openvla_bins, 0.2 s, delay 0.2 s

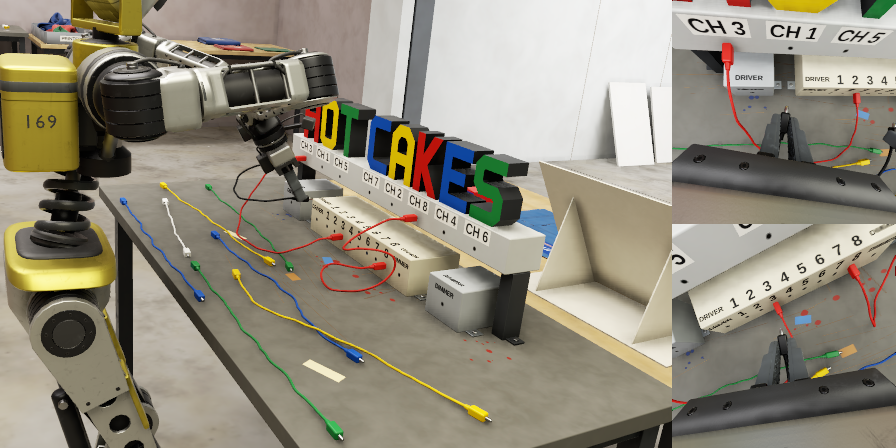R -78 -64 1543, 41 82 41, 26 32 -91, 12. L -141 -149 1709, 41 82 41, 27 32 -91, 12. Base. Camera 557, 8 -95 -31

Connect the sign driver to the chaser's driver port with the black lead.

128 128 129 128 128 128 0 128 128 128 128 128 128 0 128 128 147
